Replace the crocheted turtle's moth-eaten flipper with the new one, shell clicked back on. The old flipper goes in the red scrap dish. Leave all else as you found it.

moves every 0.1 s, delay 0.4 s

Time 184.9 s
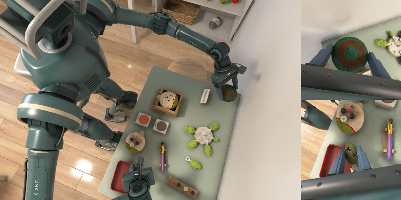C568 R484714265488586550598501521028e419655220 L591710348537579451420500441082e513677422

hold
hold
hold
hold
R500503501
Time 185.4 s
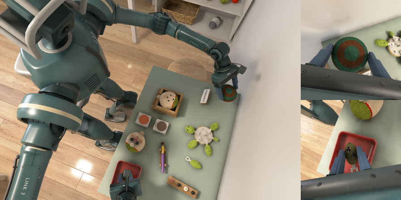C568 R476719259487585551598502521028e415643220 L591710348537579451420500441082e513677422

R499508501
R498514501
R498517502
R499517502
R499515501
R499510500500500499500
R500505500500500499518
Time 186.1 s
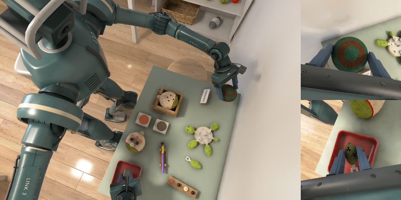C568 R476723260487585551598502521028e416646220 L591710348537579451420500441082e513677422

R500502500
R500501500
hold
hold
hold
